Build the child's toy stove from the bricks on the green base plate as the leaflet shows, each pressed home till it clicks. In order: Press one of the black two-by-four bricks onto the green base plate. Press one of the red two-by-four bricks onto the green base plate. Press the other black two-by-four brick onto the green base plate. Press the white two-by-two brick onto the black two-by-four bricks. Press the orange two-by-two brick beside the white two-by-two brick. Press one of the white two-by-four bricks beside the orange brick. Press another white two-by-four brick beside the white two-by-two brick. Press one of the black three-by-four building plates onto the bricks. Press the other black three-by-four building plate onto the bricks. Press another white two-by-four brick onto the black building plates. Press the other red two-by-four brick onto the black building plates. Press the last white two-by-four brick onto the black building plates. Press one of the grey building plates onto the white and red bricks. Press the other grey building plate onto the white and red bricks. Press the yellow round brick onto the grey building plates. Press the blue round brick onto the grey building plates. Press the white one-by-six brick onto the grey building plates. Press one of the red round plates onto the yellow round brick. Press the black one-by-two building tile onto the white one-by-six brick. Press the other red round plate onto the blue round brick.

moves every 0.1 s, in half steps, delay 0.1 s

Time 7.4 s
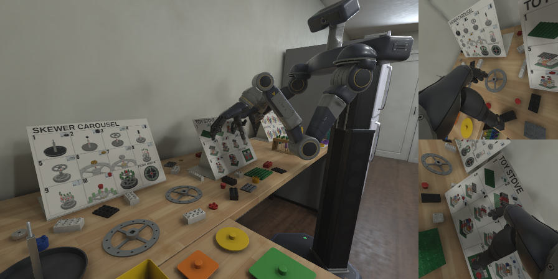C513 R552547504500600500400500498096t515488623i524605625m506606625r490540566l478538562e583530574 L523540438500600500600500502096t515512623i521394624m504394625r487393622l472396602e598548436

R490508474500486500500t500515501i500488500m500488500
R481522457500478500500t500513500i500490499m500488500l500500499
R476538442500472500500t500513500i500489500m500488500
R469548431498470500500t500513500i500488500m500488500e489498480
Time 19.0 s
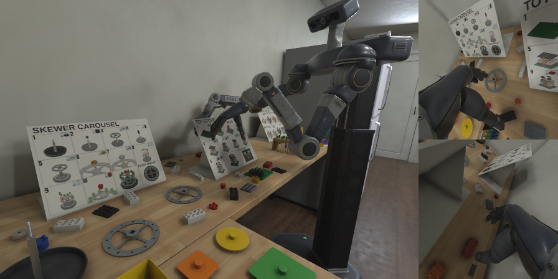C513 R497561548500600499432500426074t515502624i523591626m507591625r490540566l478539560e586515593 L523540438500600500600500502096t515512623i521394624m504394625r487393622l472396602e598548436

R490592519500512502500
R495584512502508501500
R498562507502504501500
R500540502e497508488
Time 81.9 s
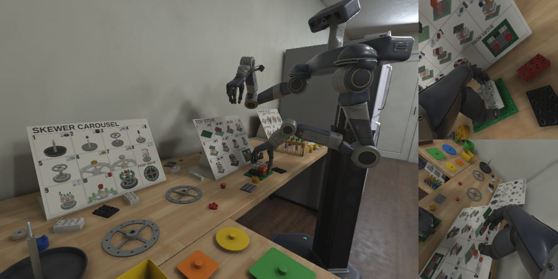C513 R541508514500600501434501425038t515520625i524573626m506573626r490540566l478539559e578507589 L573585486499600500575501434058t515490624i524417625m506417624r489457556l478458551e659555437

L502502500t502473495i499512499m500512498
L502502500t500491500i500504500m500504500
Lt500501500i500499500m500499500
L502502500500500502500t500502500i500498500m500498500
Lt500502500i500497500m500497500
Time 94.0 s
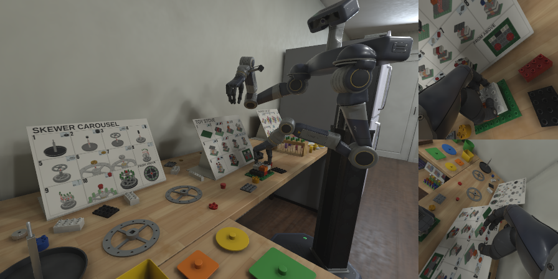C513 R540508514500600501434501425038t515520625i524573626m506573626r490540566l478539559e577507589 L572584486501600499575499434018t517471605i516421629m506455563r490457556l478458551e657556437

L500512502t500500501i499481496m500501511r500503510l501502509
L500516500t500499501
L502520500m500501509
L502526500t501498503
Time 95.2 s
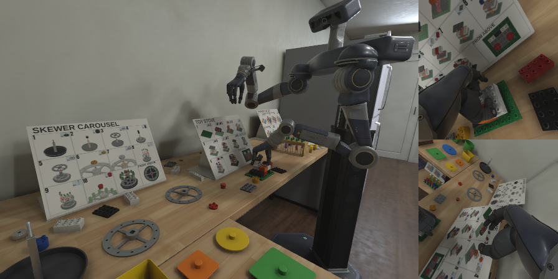C513 R541508514500600501434501425038t515520625i524573626m506573626r490540566l478539559e578507589 L571586486500600499576500435024t516470602i515407627m506457572r490460565l479461558e656556436

Lm500500497r500500497
Lt502498503m500500497r500500497l500500498
Li500501500m500500497r500500497l500500498
Lm500500497l500500498
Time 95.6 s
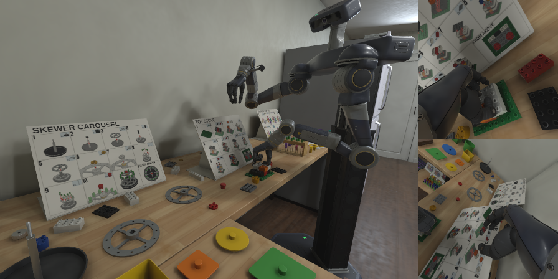C513 R541507514500600501434501425038t515520625i524573626m506573626r490540566l478539559e578507589 L572586486500600499576500435019t516469602i515414628m506457569r490460561l479460555e657556436

Lm500500497r500499497l500499498
L500522500m500500497l500499498
L500506500500500500500t501500503l500499498
L500498500t500507504i500497500m500499498r500499498l500499498
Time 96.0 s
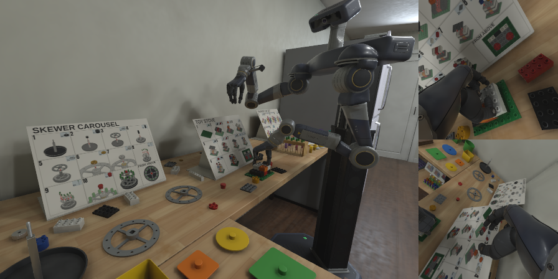C513 R541507514500600501434501425038t515520625i524573626m506573626r490540566l478539559e577507589 L572586486500600499576499435019t516469602i515415628m506456565r490459558l479459553e656556436

L502494500t500506503i500499500
L504488499m500499499r499499499
L504480499t500502500i500502500m500499499r499498500
L504468499r499498500
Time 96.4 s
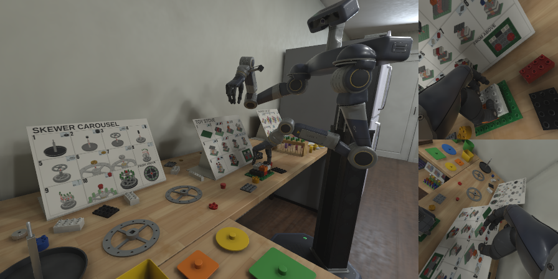C513 R540508515500600501434501425038t515520625i524573626m506573626r490540566l478539559e577507589 L571584486500600499576499435025t517475606i515413628m506455563r490458556l478458551e656556436

L502456500t500508501i500488497m500501511r500502510l501503509
L500462500i500495496
L500482500i500500494m500501510
L502496500i500508491
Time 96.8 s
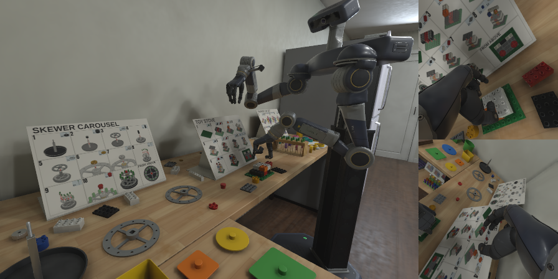C513 R540508514500600501434501425038t515520625i524573626m506573626r490540566l478539559e577507589 L572576486500600499576500435034t517480607i515408626m506457571r490460563l479461557e653557436

Li501512483
Lt499499500i500508494
Lt500496499i500502503m500500498r500500498l500500499
L501498498t499501500i500502496m499500500r500499500l500499500
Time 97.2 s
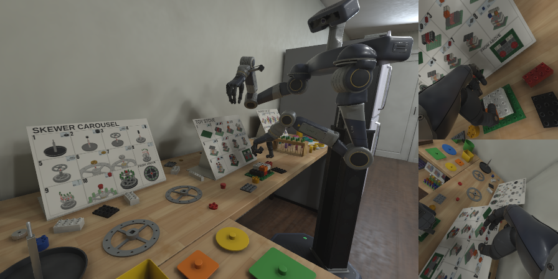C513 R541508514500600501434501425038t515520625i524573626m506573626r490540566l478539559e577507589 L572576486500600499576500435029t516483607i516422612m506457574r490460566l479461560e653557436

L496490493t500498500i500502496m500500499l500500499
L490480484t500496499i500505494m500500498r500499498l500500498
L479480462500498500500t500502500i500498496m500500501r500500501l500500501
L465484440t500501500i500498500m500500501r500501501l500500501
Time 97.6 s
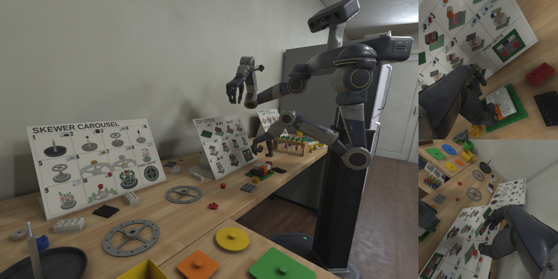C513 R540508514500600501434501425038t515520625i524573626m506573626r490540566l478539559e577507589 L570573485500600499576500435025t516480606i516424611m506456573r490459565l479461559e651557437

L455486422502498500500t500499500i500501499m500500499r500500499l501500500
L448486414t500502500i500500499m500500501r500500501l501500500
L449486418500498500500m500500501
L455488424r500500501l500500501
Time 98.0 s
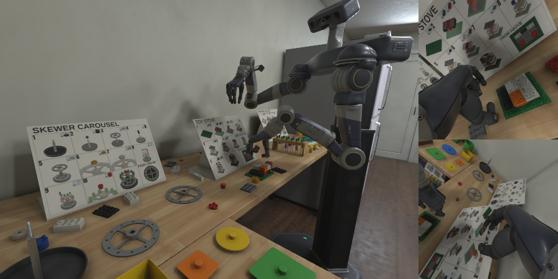C513 R540508514500600501434501425038t515520625i524573626m506573626r490540566l478539559e578507589 L561570469500600500577500436025t516480606i516424609m506457573r490459565l479461559e644558439

L468490442500498500500
L481494463
L491496481
L499498494
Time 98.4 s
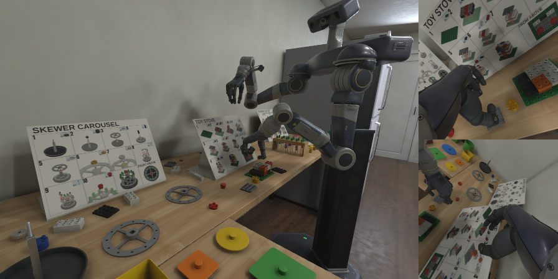C513 R540508514500600501434501425038t515520625i524573626m506573626r490540566l478539559e578507589 L553568456500600500577500437029t516483607i516423608m506457574r490459566l479461560e635559439

hold
hold
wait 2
L502500501
hold
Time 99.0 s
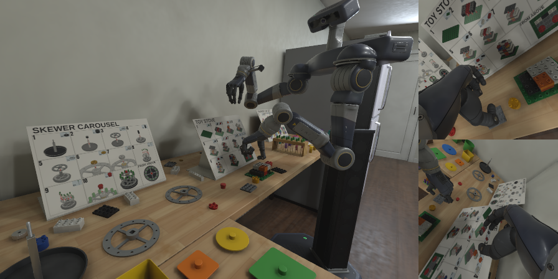C513 R540508514500600501434501425038t515520625i524573626m506573626r490540566l478539559e577507589 L552568455500600500578500437029t516483607i516423608m506457574r490459566l479461560e634559439

hold
hold
B501502498
B504509492
B507518483
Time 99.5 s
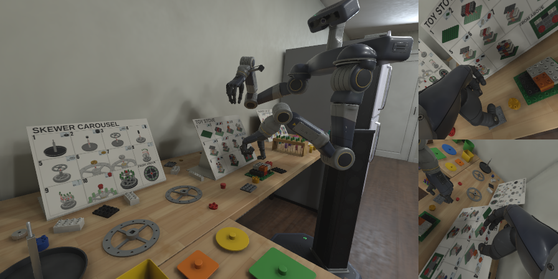C513 R540508515500600501433501425038t515520625i524573626m506573626r490540566l478539559e578507588 L552568455500600500577500437029t516483607i516423608m506457574r490459566l479461560e634559439

R500500492500500500500 B511528474
B515537466
B518545459
B521551454
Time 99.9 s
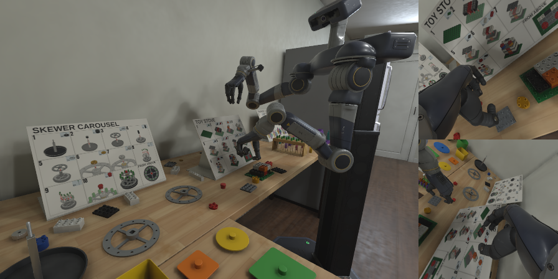C513 R538508512500600500428500431038t515520625i524573626m506573626r490540566l478539559e580507582 L545568452500600500572500431029t516483607i516423608m506457574r490459566l479461560e625559429

B523555449
B525558446
B525559444
B525559444
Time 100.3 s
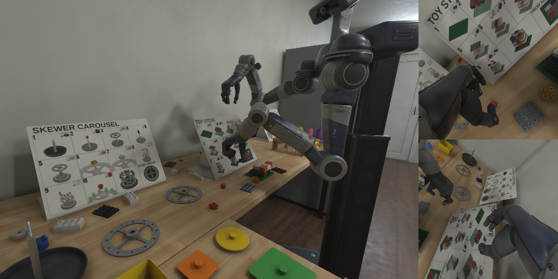C513 R532508505500600500418500443038t515520625i524573626m506573626r490540566l478539559e585507569 L529568445500600500561500421029t516483607i516423608m506457574r490459566l479461560e605559410

B525558446
B524556449
B521551453
B518545458
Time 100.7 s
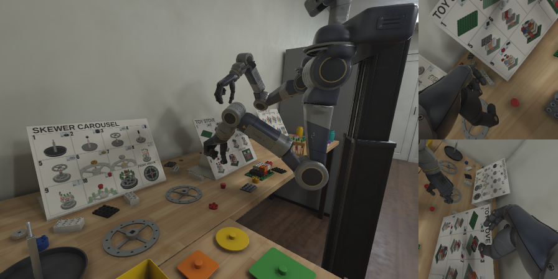C513 R524508499500600500410500457038t515520625i524573626m506573626r490540566l478539559e587507553 L511568441500600500546500411029t516483607i516423608m506457574r490459566l479461560e580559394

B515537465
R507498504 B512529473
B508520481
B504511490
